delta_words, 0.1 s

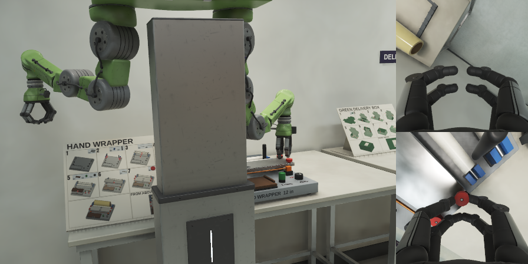R 376 353 1458, -1 100 0, 42 1 91, 19, tips 16 -17 146, 18 18 145, -18 5 141, -18 -5 141. L -657 150 1339, 0 100 0, -61 0 -79, 14, tips 18 15 131, 18 -15 131, -18 -15 130, -18 15 131. Base. Camera 462, -1 15 99, 100 4 0

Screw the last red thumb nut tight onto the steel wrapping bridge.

R left 1 up 1 away 1 cw 1 close 15t502529485i499462478m500476484r500524485 L away 1 tipaway 0t500500500i500500500m500500500r500500500 B500500500
